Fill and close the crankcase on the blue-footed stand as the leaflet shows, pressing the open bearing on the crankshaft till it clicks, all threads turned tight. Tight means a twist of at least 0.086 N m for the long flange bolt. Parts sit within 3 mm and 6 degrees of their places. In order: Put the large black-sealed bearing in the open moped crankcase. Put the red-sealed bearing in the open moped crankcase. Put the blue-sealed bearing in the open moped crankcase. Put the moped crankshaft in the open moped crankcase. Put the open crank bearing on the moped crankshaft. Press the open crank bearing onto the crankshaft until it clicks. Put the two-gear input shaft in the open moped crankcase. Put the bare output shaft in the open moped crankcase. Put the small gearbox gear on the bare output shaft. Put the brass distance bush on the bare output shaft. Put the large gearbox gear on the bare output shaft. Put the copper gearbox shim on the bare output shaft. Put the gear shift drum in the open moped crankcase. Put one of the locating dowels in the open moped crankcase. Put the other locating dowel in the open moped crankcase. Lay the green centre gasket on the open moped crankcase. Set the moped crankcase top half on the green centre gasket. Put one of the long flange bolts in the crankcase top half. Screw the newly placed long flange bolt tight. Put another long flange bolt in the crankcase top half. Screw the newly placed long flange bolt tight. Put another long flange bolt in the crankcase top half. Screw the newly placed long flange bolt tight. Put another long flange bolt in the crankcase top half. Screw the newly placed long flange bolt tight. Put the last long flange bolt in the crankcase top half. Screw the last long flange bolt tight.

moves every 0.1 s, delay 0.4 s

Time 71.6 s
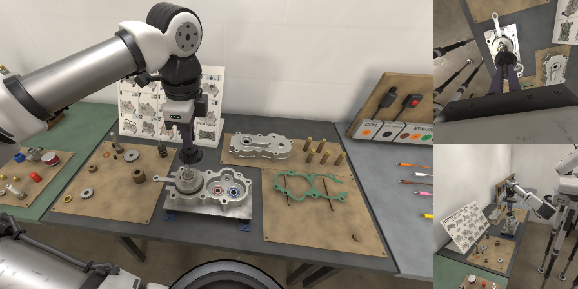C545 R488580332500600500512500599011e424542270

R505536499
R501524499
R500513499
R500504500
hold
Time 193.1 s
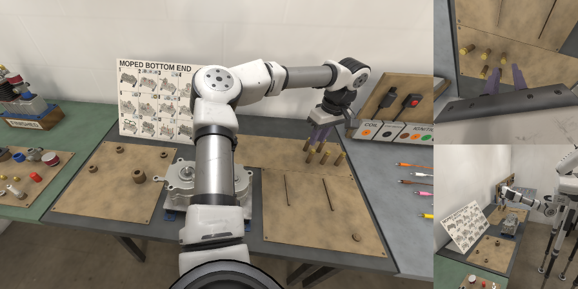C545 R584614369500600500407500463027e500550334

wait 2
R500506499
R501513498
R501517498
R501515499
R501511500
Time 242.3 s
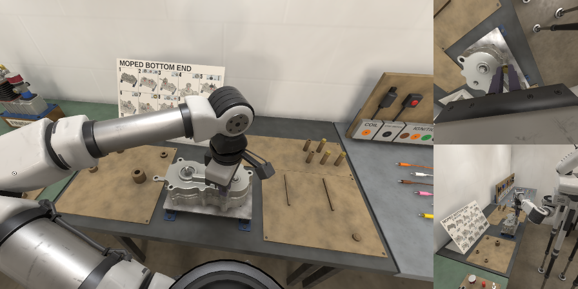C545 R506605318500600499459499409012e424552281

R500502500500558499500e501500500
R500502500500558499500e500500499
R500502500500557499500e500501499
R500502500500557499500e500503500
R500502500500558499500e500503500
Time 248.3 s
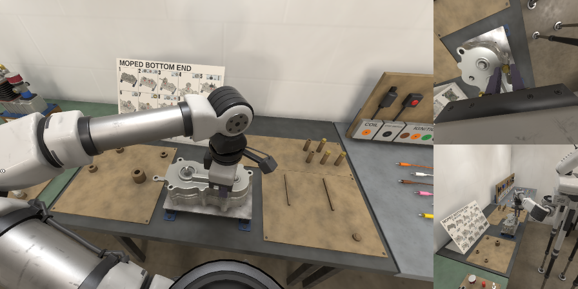C545 R506605318500600499477499403021e425547279

hold
hold
R500500500501523499500
R500500500501546499500
R500500500500558499500
R500500500500559499500e497532514
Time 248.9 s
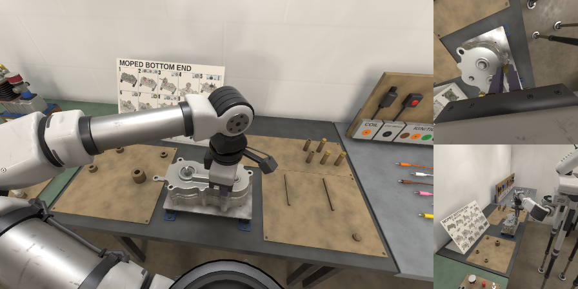C545 R506605317500600499477499403012e425547279

R500500500500559499500
R500500500500558499500e500516507
R500500500500558499500e500506502
R500500500500559499500e500499499
R500500500500559499500e500504501
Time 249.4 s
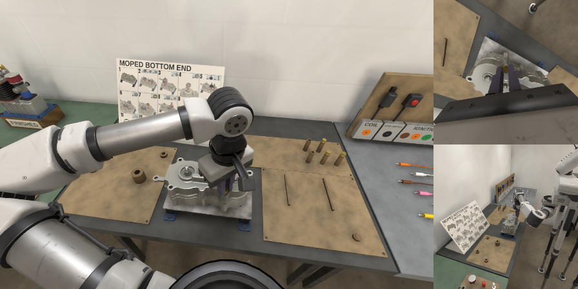C545 R506606317500600500413500451012e423558283

R500500500500558499500e500501500
R500500500500558499500e500497498
R500500500500559499500e500500499
R500500500500559499500e500502500
R500500500500559499500e500504501
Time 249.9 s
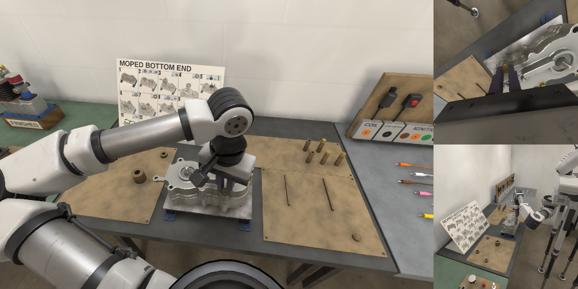C545 R506606317500600500413500550012e423562285

R500500500500559499500e500497498
R500500500500559500500e500499500
R499500501500558500500e500498499
R499500501499558499500e500503501
R500500501500559499500e500501500
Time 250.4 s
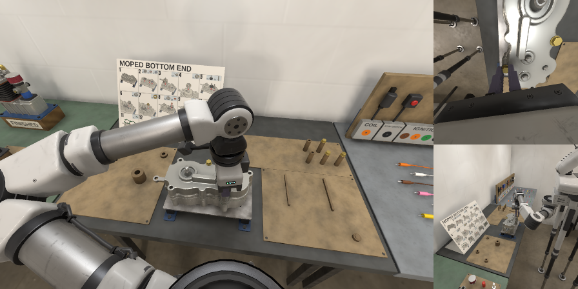C545 R506606317500600500499500600012e423562285

R500500501500559499500e500498499
R500500501500559500500e500499501
R500500501500559500500e499501501
R500500501500559499500e500503501
R500500501500556499500e500496498
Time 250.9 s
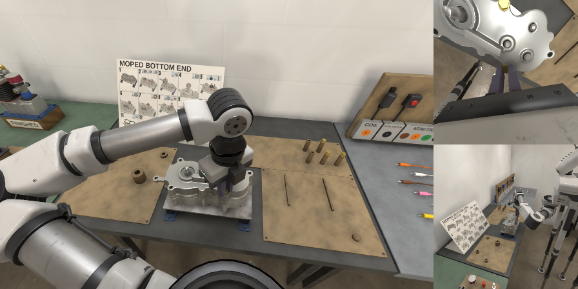C545 R506606317500600499586500551012e423562285

R500500501500547499500e499498498
R500500501501536499510
R500500501501520499509
hold
R500500501500501500500
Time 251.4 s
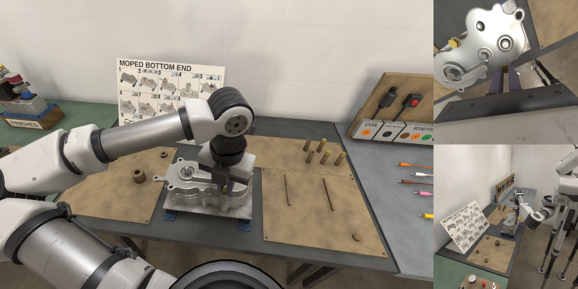C545 R506606317500600499589500454012e423562285

hold
hold
hold
hold
R500500500500496500500
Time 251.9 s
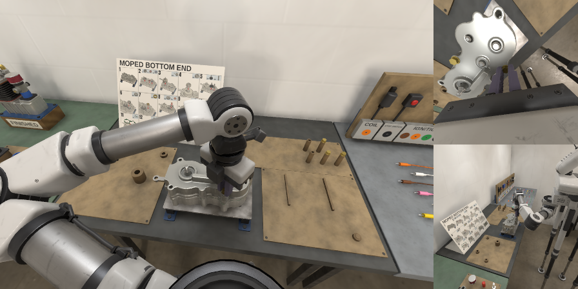C545 R506606317500600499575500433012e423563286

R500500500500477500500
R500500499500455500500
R500500499500443501500e501469487
R500500500500441501500
R500500500500441500500
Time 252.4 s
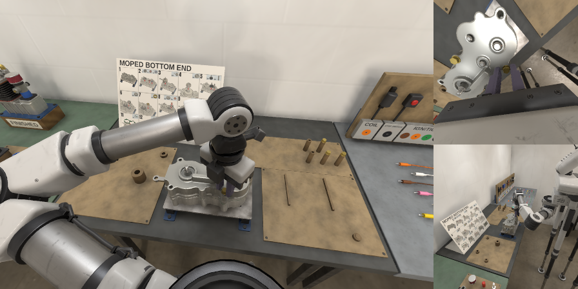C545 R506606318500600500578500437021e423563286

R500500500500441500500
R500500500500441501500e503485494
R500500500500441501500e500501501
R500500500500441500500e499504500
R500500500500441500500e499501499
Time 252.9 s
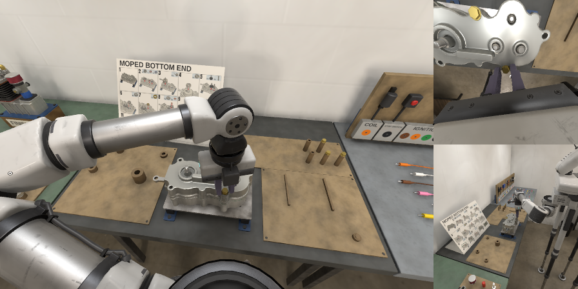C545 R506606317500600500595500531021e424550280

R500500500500441501500e499500500
R500500500500441501500e500498499
R500500500500441501500e500501501
R500500500500441501500e500498499
R500500500500441500500e501499499
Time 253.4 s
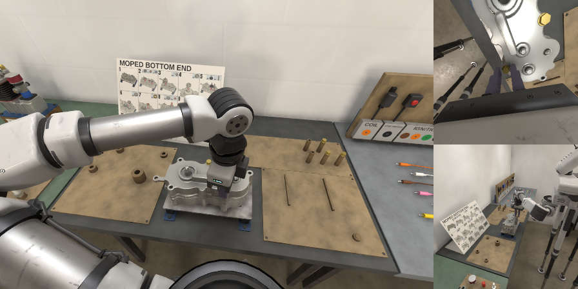C545 R506606317500600499521500598021e425547278

R500500500500441500500e499500498
R500500500500441501500e499502501
R500500500500441501500e500503502
R500500500500441501500e499503501
R500500500500441501500e500498499
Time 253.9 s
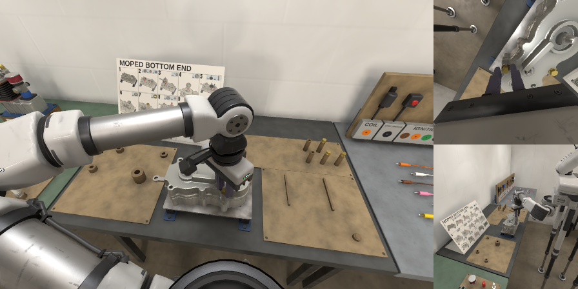C545 R506606317500600499426501567021e425546278

R500500500500441501500e500500500
R500500500500441501500e500498499
R500500500500441501500e500499500
R500500500500443501500e499500500
R500500500500452501500e499502501
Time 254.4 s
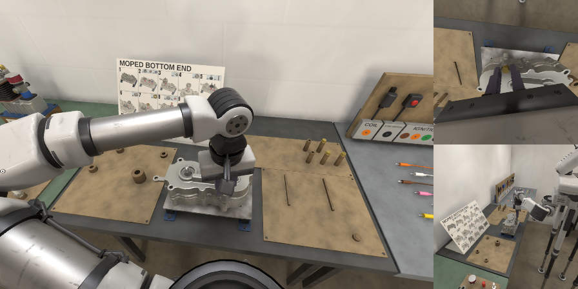C545 R506606317500600499405500469021e425547278

R500500500500464500500
R500500500500480500500
R500500500
hold
R500500501500500500479
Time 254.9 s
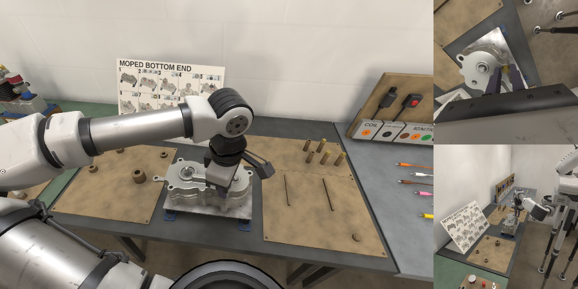C545 R506606317500600499469499405021e425547278

R500500500
hold
hold
hold
hold
hold
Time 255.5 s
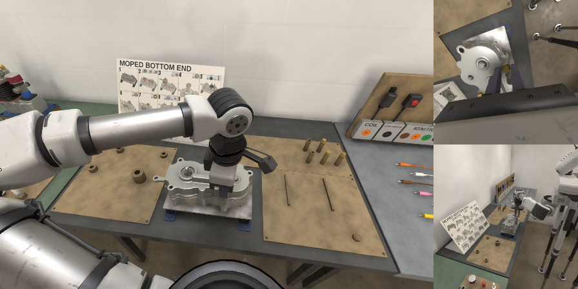C545 R506606318500600500481500402021e425545278

hold
R500500500500524500500e497515507
R500500500500547500500
R500500500500558499500
R500500500500559499500
R500500500500559499500e498533514
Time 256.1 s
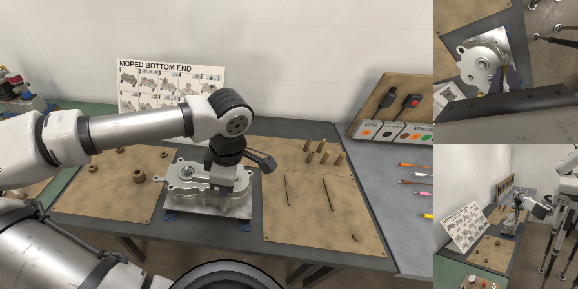C545 R506606317500600499478500402012e425545278

R500500500500559499500e499522509
R500500500500559499500e499512504
R500500500500558499500e500502500
R500500500500558499500e500502500
R500500500500559499500e500497498
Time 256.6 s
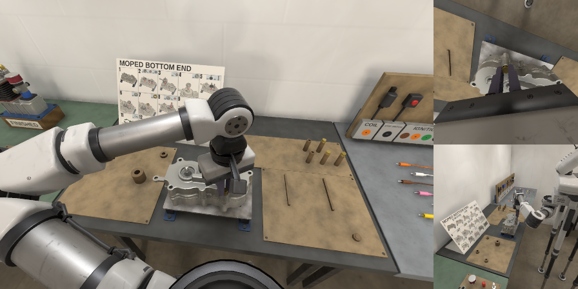C545 R506606317500600500405499468012e423559284

R500500500500559499500e500504501
R500500500500559499500e500502500
R500500500499559499500e499502500
R500500500499559499500e499497498
R500500500500559499500e500502500
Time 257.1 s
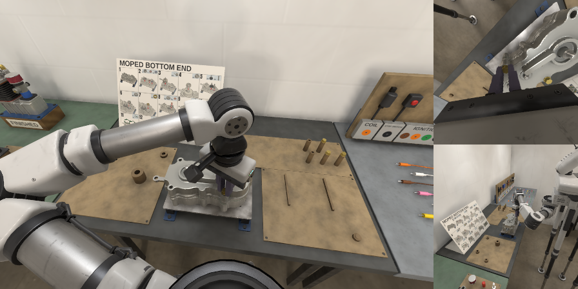C545 R506606317500600500424500565012e423562285

R499500500500559499500e501501500
R499500501500559499500e500498498
R500500501500559499500e501499500
R500500501500559500500e499501501
R500500501500559500500e500504503
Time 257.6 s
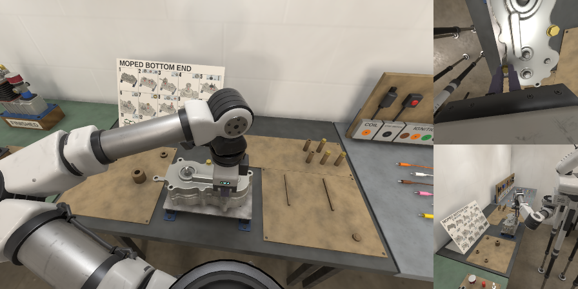C545 R506606317500600500518500598012e423562285

R500500501500559499500e500498499
R500500501500559499500e500503501
R500500501500559499500e500498499
R500500501500557499500e501504502
R500500501500548499500
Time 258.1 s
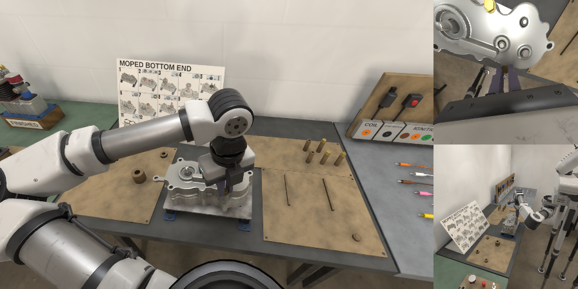C545 R506606317500600499594501534012e423563286

R500500501500536499510
R500499501500520499509
hold
hold
hold
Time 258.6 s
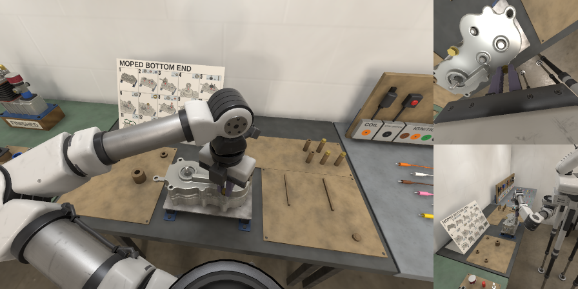C545 R506606317500600499582500443012e423564286

hold
R500501500500496500500
R500501500500477500500
R500500500500455501500
R500500499500443501500e500469487
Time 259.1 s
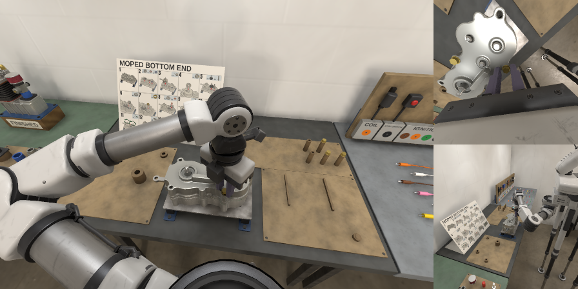C545 R506606318500600499575499434021e423567287

R500500499500441501500
R500500500500441500500
R500500500500441500500
R500500500500441501500
R500500500500441501500e503485494
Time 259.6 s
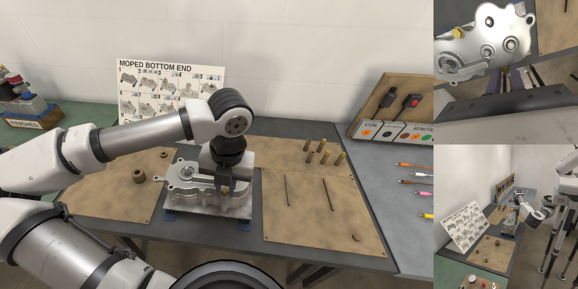C545 R506606317500600499600500491021e423560284

R500500500500441501500e499499499
R500500500500442500500e499500498
R500500500500442500500e500502500
R500499500500441501500e500499499
R500500500500441501500e500500500
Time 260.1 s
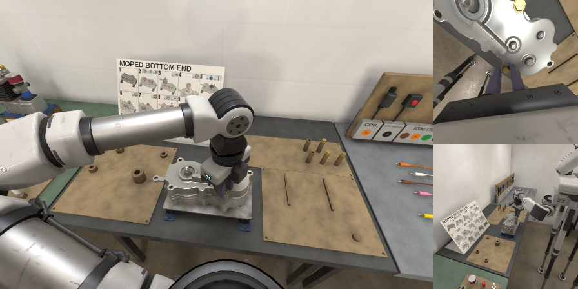C545 R506606318500600499558501582021e425546279

R500500500500441501500e500500500
R500500500500441501500e500497499
R500500500500441501500e500500500
R500500500501441501500e500498499
R500500500501441501500e500501500
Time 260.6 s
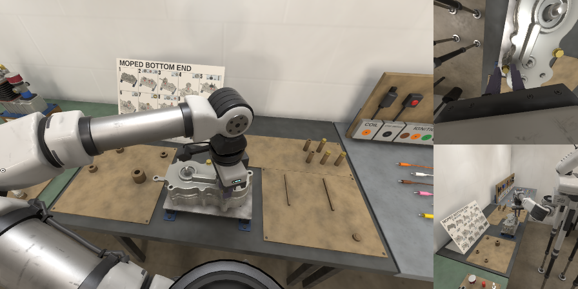C545 R506606317500600499459501591021e425546278

R500500500500441501500e499504502
R500500500500441500500e500503501
R500500501500441500500e500500500
R500500500500441501500e500499500
R500500500500441501500e500498499
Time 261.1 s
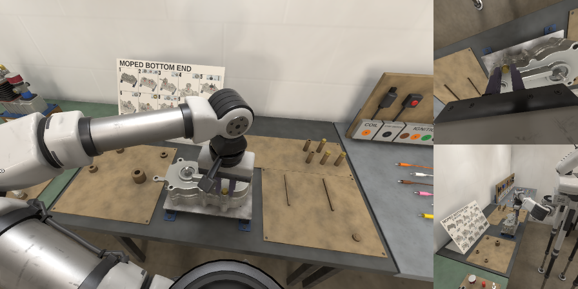C545 R506606317500600500401500510021e425546278

R500500500500443501500e500502501
R500500500500452500500e501500500
R500500500500464500500
R500500500500480500500
R500500499500492500500
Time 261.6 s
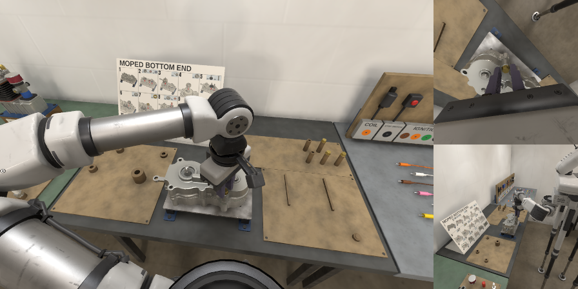C545 R506606318500600500441500419021e425546278

hold
R500500500500500500479
hold
hold
hold
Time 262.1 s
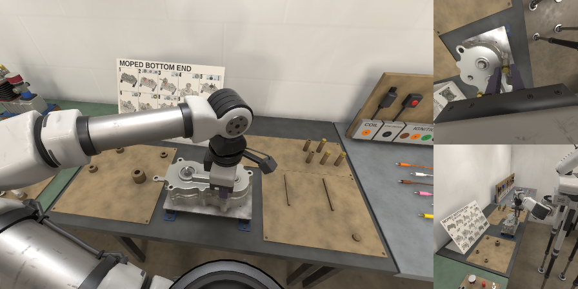C545 R506606317500600500482500402021e425544277

hold
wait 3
R500500500500524500500
R500500500500547500500e495527513
R500500500500558499500
R500500500500559499500
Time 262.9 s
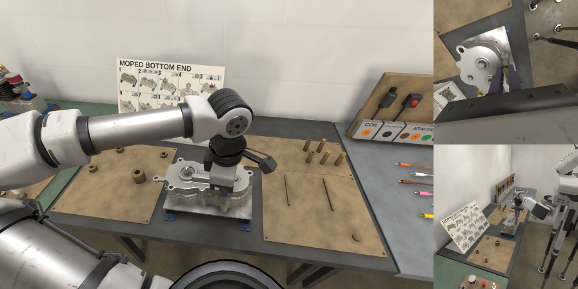C545 R506606317500600500481500402012e425544277

R500500500500559499500
R500500500500559499500
R500500500500559499500e500512505
R500500500500559499500e500506502
R500500500500559499500e500501500
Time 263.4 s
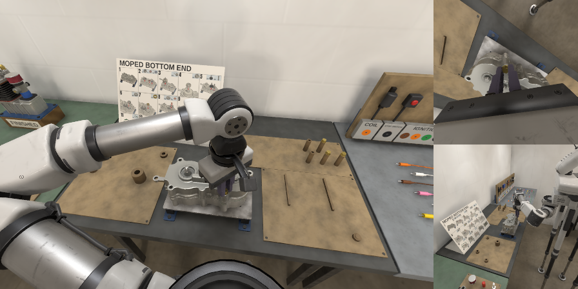C545 R506606317500600500415500448012e423556282

R500500500500559499500e500497498
R500500500500558499500e500499499
R500500500500559499500e501500500
R500500500500559499500e500504501
R499500500500559499500e499498497
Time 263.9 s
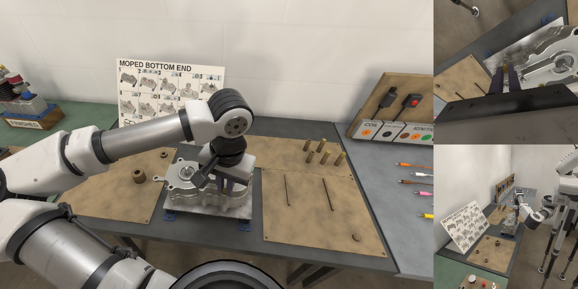C545 R506606317500600500412500548012e423563286

R499500500500559499500e500504500
R499500500500559499500e500501499
R500500501500559500500e500500501
R500500501500559500500e500497500
R500500501500559500500e499502501
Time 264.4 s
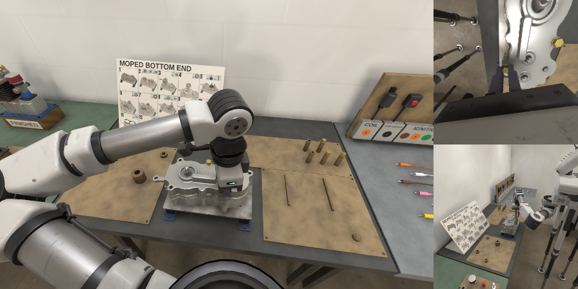C545 R506606317500600500497500600012e423562285

R499500501500559499500e501501500
R500500501500559499500e500497498
R500500501500559499500e501499500
R500500501500559499500e500500500
R500500501500557499500e500503501
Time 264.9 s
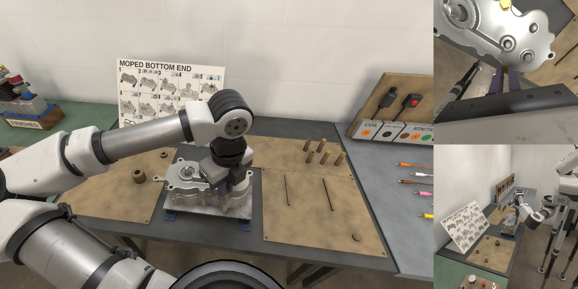C545 R506606317500600500585500553012e423562286

R500500501500548499500
R500500501500536499510
R500500501500520499509
hold
hold
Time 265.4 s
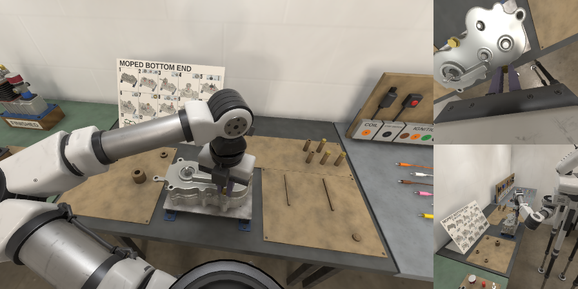C545 R506606317500600499589500455012e423562286

R500500500501496500500
R500500500500477500500
R500500500500455501500e500475491
R500500500500443501500
R500500499500441501500
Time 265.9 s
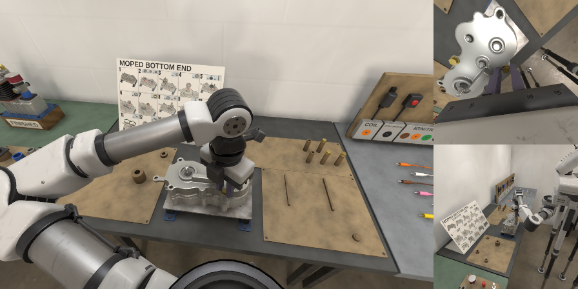C545 R506606318500600499576499435021e423567287

R500500499500441500500e503470486
R500500500500441500500
R500500500500441500500e503480490
R500500500500441500500e502489494
R500500500500441501500e500499500
